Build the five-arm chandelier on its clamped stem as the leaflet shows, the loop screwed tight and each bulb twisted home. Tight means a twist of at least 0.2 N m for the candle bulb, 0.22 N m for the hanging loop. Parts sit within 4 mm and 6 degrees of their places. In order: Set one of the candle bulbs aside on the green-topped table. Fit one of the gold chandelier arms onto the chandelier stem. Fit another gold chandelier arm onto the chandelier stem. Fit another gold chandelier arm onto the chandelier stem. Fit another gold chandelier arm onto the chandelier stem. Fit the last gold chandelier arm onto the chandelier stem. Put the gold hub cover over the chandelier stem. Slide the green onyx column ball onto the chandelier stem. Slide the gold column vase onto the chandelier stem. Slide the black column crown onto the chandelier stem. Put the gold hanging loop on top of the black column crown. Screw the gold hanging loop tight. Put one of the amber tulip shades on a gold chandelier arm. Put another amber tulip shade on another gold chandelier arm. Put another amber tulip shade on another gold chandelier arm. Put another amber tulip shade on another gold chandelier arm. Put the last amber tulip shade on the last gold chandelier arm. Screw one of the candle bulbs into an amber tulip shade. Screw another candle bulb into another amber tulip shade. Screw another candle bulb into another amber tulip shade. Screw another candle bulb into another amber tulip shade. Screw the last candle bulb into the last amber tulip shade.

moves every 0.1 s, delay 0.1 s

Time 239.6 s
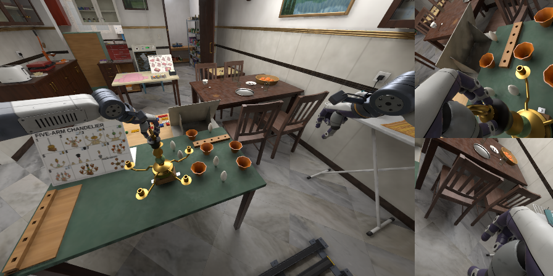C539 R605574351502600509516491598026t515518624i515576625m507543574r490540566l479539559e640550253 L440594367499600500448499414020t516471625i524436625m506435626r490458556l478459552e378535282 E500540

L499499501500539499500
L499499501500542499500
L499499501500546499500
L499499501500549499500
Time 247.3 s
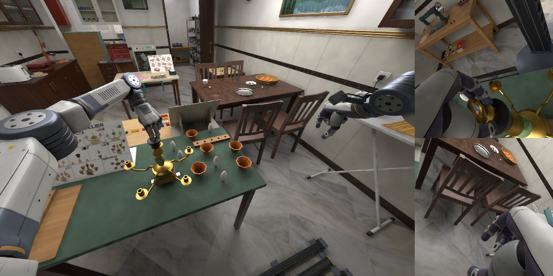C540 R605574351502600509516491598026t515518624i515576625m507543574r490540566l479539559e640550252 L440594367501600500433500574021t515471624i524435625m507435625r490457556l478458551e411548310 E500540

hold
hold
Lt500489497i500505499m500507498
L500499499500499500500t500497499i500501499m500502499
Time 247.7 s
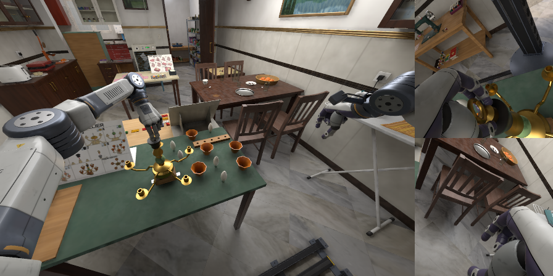C539 R605574351502600509516491598026t515518624i515576625m507543574r490540566l479539559e640550253 L440594367500600500434500576021t515471624i524435625m507435625r490457556l478458551e411548310 E500540

L500500499500489500500t500501500i500499500m500499500
L500500500500475500500t500503500i499496500m500496500e474499487
L499499500500459500500t500503500i500496500m500496500
L499499500500447500500i500497500e447498466
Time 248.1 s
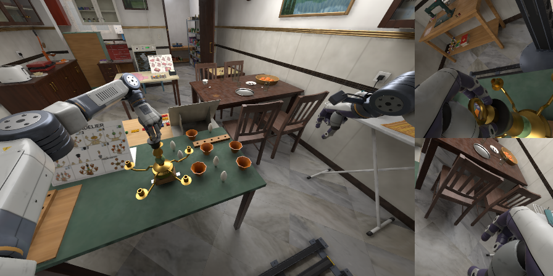C539 R605574351501600509516491598026t515518624i515576625m507543574r490540566l479539559e640550252 L440594367499600500413499550028t514475624i523432625m507432625r490457556l478458551e401548305 E500540

L499500499500441499500t500502500m500498500r500501502l500501502
L500499499501440499500r500501504l500501503e452490458
L500499499501444499500t501501500i500499500r500503505
L501499500501448499500r500502506l501501505
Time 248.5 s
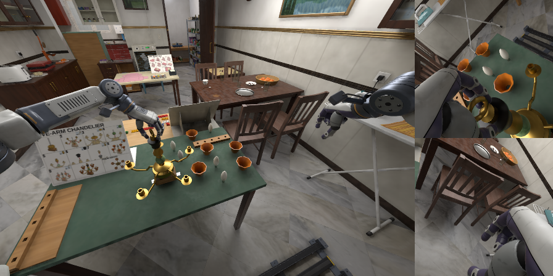C539 R605573351502600509516491598026t515518624i515576625m507543574r490540566l479539559e641550253 L440594367499600499405499469031t514476624i524431625m507430625r490459560l478459554e383544290 E500540

L502500500501453499500r500500504e483480475
L501500500501458499500r500499503l501501504
L500500500500461499500r500500502l500500502
L501500500500462499500l500500501
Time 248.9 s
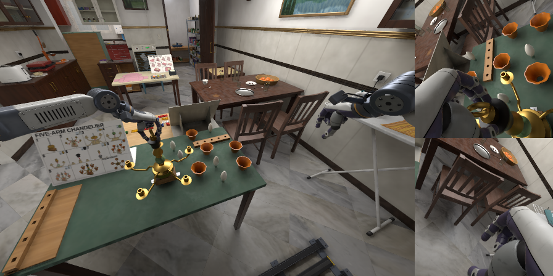C539 R605573351502600509516491598026t515518624i515576625m507543574r490540566l479539559e640550253 L440594367500600500442500419031t515476624i524430625m507430625r490459565l479461559e378536282 E500540

L501500500500461500500r500501501e504489501
L501500500500461500500r500500501e505498506
L501500501500459500500
L500500501500453500500
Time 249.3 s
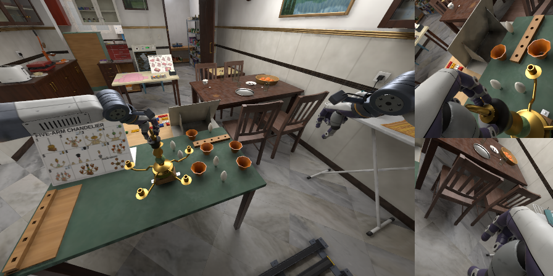C539 R605573351502600509516491598026t515518624i515576625m507543574r490540566l479539559e640550253 L440594367500600500495500400031t515476624i524430625m507430625r490460566l479460559e380533284 E500540

L500500501500447500500
L501500501499443500500
L501501500499440501500e544490535
L501501500499440501500
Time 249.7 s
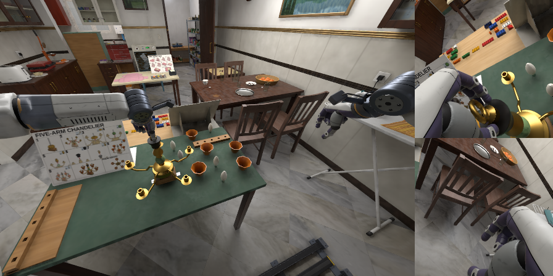C539 R605573351502600509516491598026t515518624i515576625m507543574r490540566l479539559e640550253 L440594367501600500569500427031t515476624i524430625m507430625r490460566l479460559e394529296 E500540

L500500500499440501500e547499531
L500501500498439500500
L501501499498443500500e544501522
L501501499498454500500e536499515
